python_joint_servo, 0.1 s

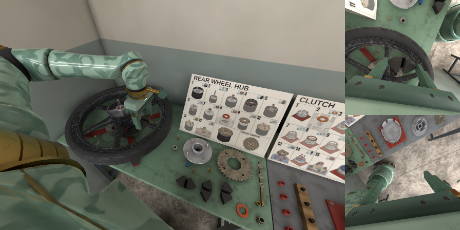R joints 27 133 -19 112 159 -97 33, 314 -476 381, 1 0 -100, 0 -100 0, 110. L joints 119 78 -117 128 -120 100 -60, 363 344 190, -1 -1 -100, -98 -22 1, 74. Torso joints 331. Base. Head 35 45. Camera 135 47 570, 58 41 -71, 57 -82 0
right.servo_j([0.463, 2.323, -0.323, 1.953, 2.783, -1.687, 0.584])
right.gripper.move(0.110)
left.servo_j([2.079, 1.362, -2.036, 2.229, -2.087, 1.744, -1.041])
left.gripper.move(0.074)
torso.move(0.331)
base.move(0.000, 0.000, 0.000)
head.move(0.610, 0.785)

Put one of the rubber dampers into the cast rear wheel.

right.servo_j([0.462, 2.323, -0.323, 1.953, 2.782, -1.687, 0.584])
left.servo_j([2.127, 1.444, -2.029, 2.091, -2.118, 1.847, -1.300])
left.gripper.move(0.070)
head.move(0.607, 0.786)
